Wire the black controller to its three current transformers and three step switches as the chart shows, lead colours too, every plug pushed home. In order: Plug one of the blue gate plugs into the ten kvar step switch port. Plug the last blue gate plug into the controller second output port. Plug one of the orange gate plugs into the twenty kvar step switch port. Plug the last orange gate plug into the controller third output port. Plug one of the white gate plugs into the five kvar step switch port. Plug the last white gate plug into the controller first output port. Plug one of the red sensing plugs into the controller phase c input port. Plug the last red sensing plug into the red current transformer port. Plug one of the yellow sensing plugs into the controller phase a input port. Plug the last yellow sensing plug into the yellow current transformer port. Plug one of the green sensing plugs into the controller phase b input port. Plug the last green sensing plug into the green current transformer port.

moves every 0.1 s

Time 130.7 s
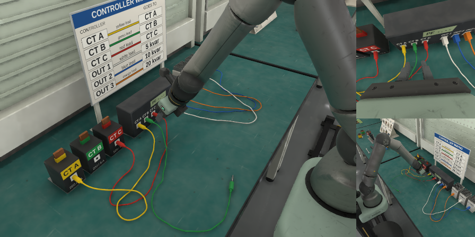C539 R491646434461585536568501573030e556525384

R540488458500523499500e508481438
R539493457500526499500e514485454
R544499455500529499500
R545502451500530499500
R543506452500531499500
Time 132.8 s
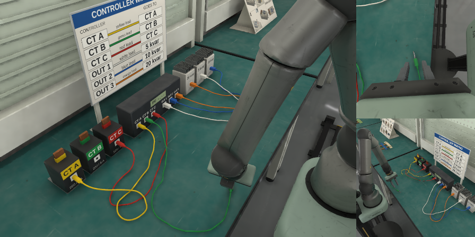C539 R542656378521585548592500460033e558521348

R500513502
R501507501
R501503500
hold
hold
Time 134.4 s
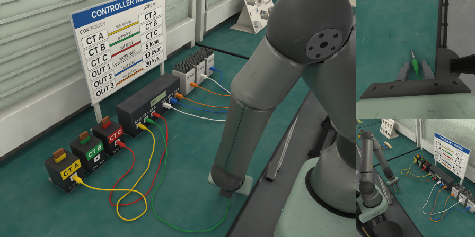C539 R544670381521584549592500460033e545532339

R500500500500500500467
hold
hold
hold
R498495500500499500500
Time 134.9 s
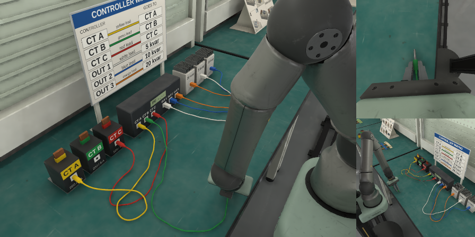C539 R544670381521584549592500460012e545532339

R495485500500498500500
R486475500500493500500
R472470500500487500500
R458471501500481500500
R447475501500475500500
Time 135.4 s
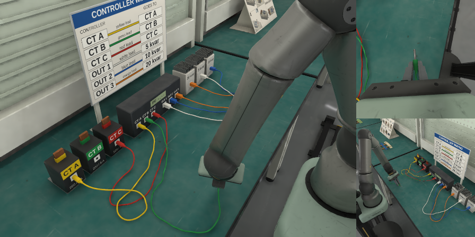C539 R531657381511585552598500479012e556522345

R441480500500472500500
R438485500500471500500
R436490500500471501500
R436494500500470501500
R436499501500470501500
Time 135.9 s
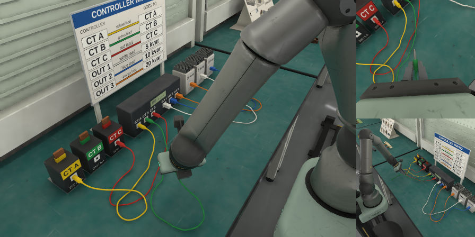C539 R497649381483585550594499533012e555523349

R436503502500471501500
R437509504500471501500
R439514507500473501500
R445517511499477500500
R452518515499482500500
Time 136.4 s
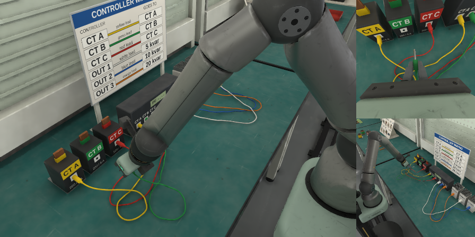C539 R464654385461585536566499575012e541533356

R462515517499488501500
R472511515500493501500
R481507511500497501500
R490504506
R496501503
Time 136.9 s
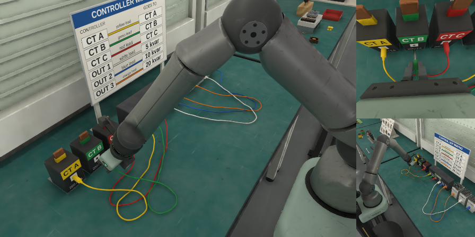C539 R450660392456584530556500583012e533541366

hold
hold
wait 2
R499500501
R497500502
R495500503
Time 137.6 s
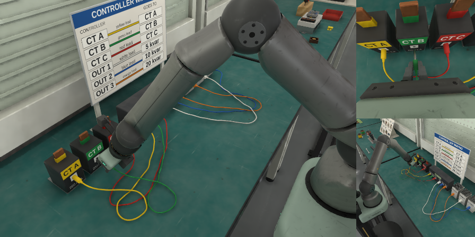C539 R449660392456584530556500583012e533541367

R495500503
R496500503
R495500503
R495500503
R494499505
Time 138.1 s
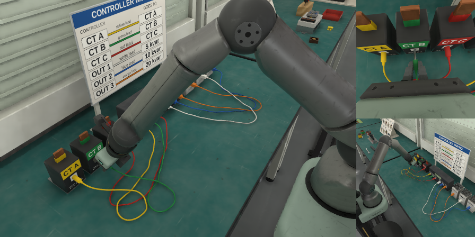C539 R447660394456585530556500583012e532543370

R493499504
R495499503
R495499503
R494499504
R493499504
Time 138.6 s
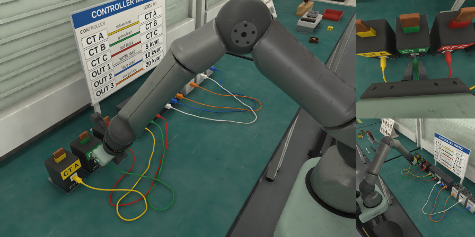C539 R444660396456585530556500583012e532544373

R494499504
R494499504
R492499505
R491499506
R490499506
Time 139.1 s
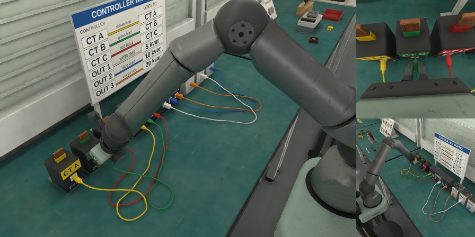C539 R442660397457585530557500582012e531546375

R491499505
R494499504
hold
hold
R498499501
R500500499
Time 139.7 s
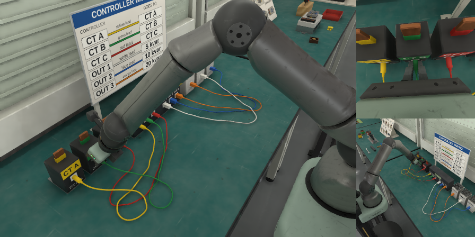C539 R441660398457585530556500583012e531546376

R501500499
hold
hold
R500499499500500500518
hold
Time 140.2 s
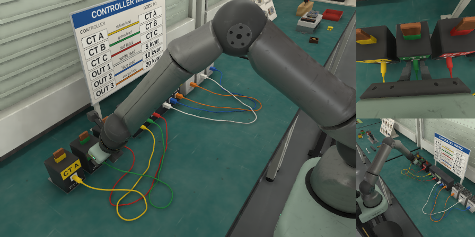C539 R441660397456584530556500583030e531546375

R500500500
hold
hold
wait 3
R506491496
R513482491
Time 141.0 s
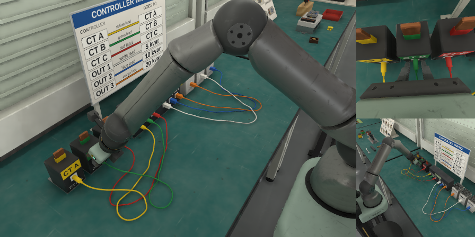C539 R442658397456584530556500583030e532545374

R522472485
R529467480
R535463476
R538462474
R537465475
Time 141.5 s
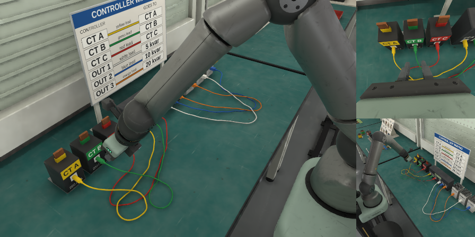C539 R458640385455584530556500583030e549527367

R534469478
R526476482
R519482487
R511489492
R506494497
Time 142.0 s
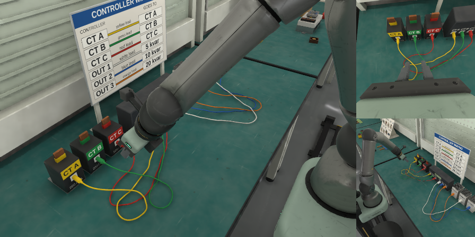C539 R471628377455584530556500583030e564517364

hold
hold
hold
hold
hold
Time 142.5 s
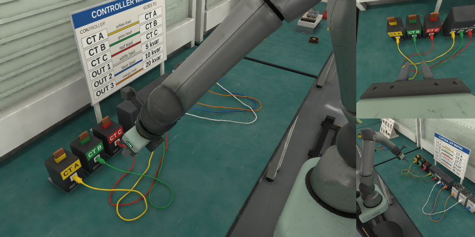C539 R472627377456584530556500583030e565517364

hold
hold
hold
